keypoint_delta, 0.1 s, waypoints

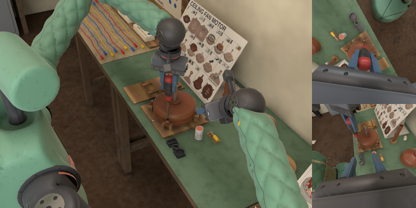R 152 718 825, -34 64 69, 90 0 44, 46. L 39 753 976, -1 100 0, -94 -1 35, 29. Camera 963, 0 65 76, 100 1 0

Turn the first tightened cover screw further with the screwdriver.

R499500500501500499501500499 L500500500526501487474500513
